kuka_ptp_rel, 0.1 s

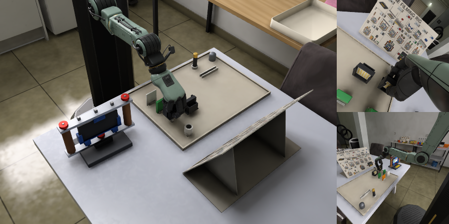R joints -33 7 90 2 -62 -4, 523 322 848, -3 -2 -100, 80 59 -3, 26, tips 20 34 148, 31 79 150, 7 79 150, -13 50 69. Torso joints 760. Base. Camera 1455 265 1778, -70 3 -71, 4 100 1

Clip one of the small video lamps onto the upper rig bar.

PTP_REL {A1 0.98, A2 0.07, A3 3.41, A4 0.54, A5 -3.53, A6 -0.85}
GRIP(10.9)
